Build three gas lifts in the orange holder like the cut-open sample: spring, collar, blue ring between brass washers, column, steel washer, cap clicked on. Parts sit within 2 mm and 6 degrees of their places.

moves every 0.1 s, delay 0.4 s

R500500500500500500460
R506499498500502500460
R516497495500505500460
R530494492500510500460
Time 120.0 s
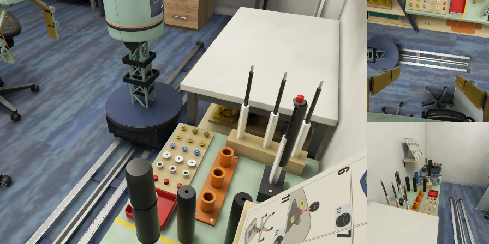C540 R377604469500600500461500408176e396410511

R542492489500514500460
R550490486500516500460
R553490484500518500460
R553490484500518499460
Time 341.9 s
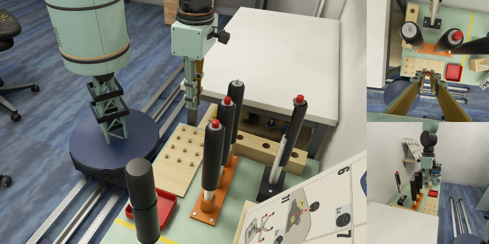C540 R509617426500600499461499408015e490417453

R543482496
R539494492
R529501491
R517503494
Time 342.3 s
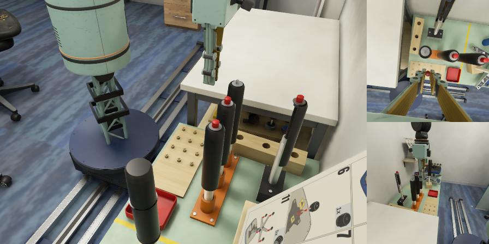C540 R523600430499600499461499408015e490407466

R507502497
hold
hold
hold
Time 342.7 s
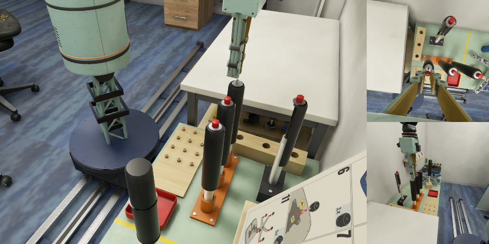C540 R537597428498600500461500408015e496410467

R500504500
R500508499
R501511499
R500511500
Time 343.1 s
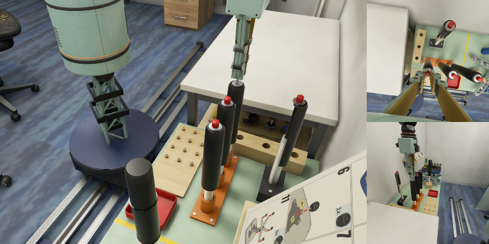C540 R538597427500600500461500408015e495410467

R500509500
R500508500
R500508500
R500509500
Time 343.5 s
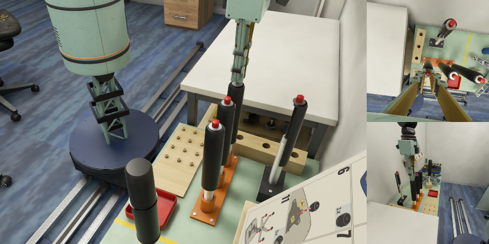C540 R538601427500600500461500408015e497413465

R500510501
hold
hold
hold
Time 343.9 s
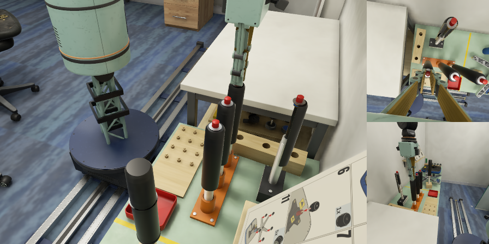C540 R538602427500600500461500408015e498413465

R500506500
R500503500
R500501500
R500499500
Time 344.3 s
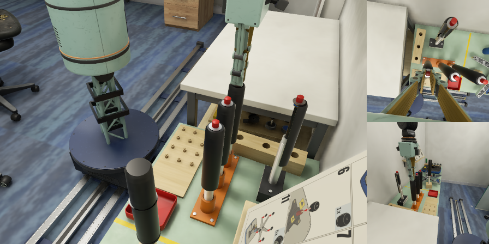C540 R538602427500600500461500408015e498413465

R500498500
hold
hold
R500500500
hold
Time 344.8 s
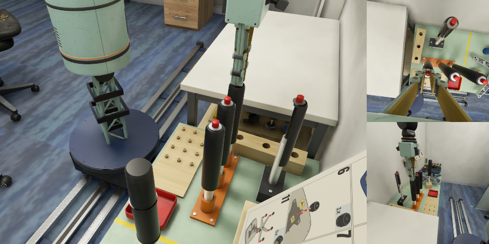C540 R538602427500600500461500408015e498413465

hold
hold
R500500500500500500540
R500500500500500500540
R500500500500500500540
R500500500500500500540
R500500500500500500530
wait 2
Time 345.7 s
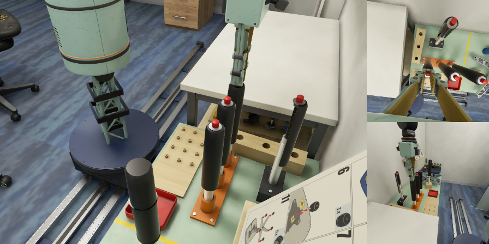C540 R538602427500600500461500408023e498413465

hold
R500497500
R499489501
R493481503
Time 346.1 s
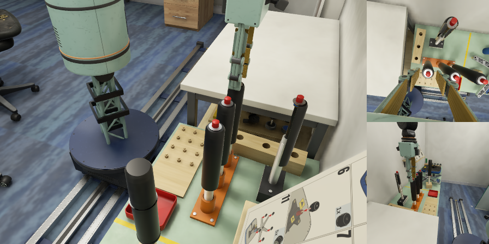C540 R538602427500600500461500408060e498413465

R481477508
R469480513
R461485517
R458491517
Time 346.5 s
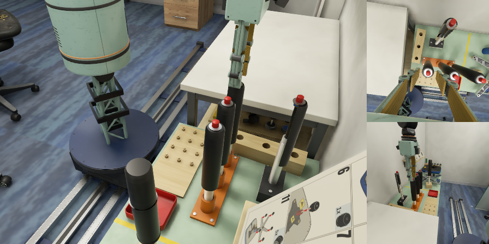C540 R537598428500600499461500408060e495410467

R460494516501499501500
R466494514
R475495511
R484498507
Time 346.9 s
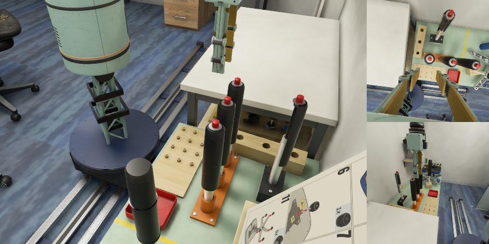C540 R522591434501600499461499408060e485400471

R494500503
hold
hold
hold
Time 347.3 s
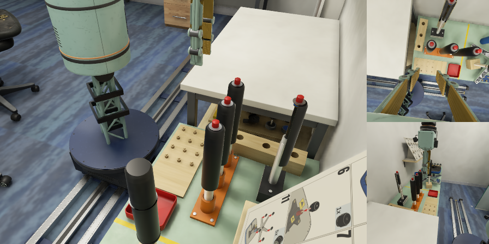C540 R510589438502600499462500408060e478396473

hold
hold
hold
hold
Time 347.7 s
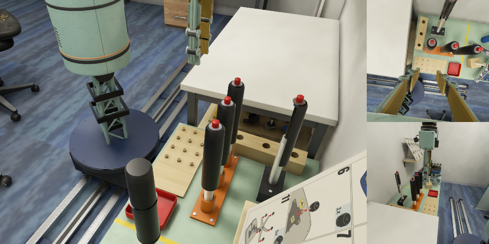C540 R510589439500600500462500408060e479396473

hold
hold
hold
hold
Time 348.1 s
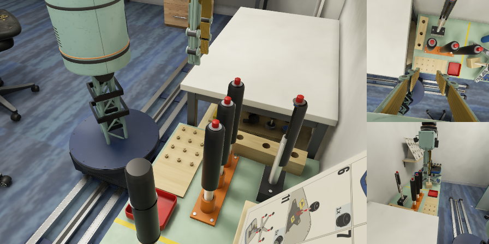C540 R510589439500600500462500408060e479396473

hold
hold
hold
hold
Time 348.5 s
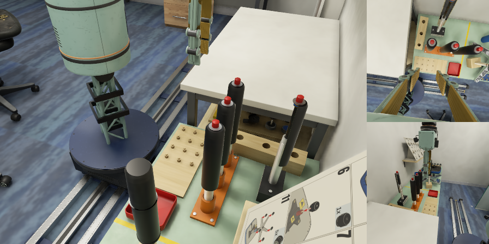C540 R510589439500600500462500408060e479396473

done
